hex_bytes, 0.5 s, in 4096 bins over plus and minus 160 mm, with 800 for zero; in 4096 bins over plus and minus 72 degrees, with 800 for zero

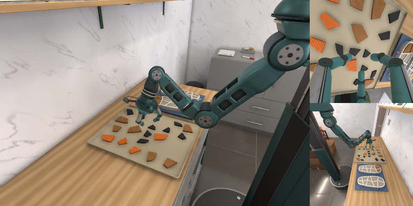R -33 516 715, 0 95 33, 61 -26 75, 54, tips 0 -35 153, 30 18 152, -30 18 153. Base. Camera 622, 0 51 86, 100 -1 0

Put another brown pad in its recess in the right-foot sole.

3B53837CA9A473D625A2D800800800800800800800800800800800800
